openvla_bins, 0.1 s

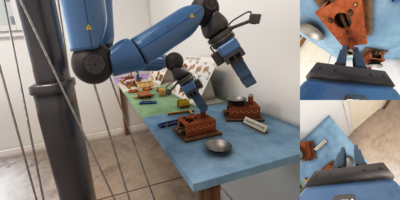R 270 -55 545, 57 82 10, -25 29 -92, 26. L 221 30 816, 56 83 9, 25 -27 93, 23. Base. Camera 376, -9 -96 -27

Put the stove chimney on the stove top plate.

128 128 128 128 128 128 72 128 128 129 128 128 128 94 128 128 128
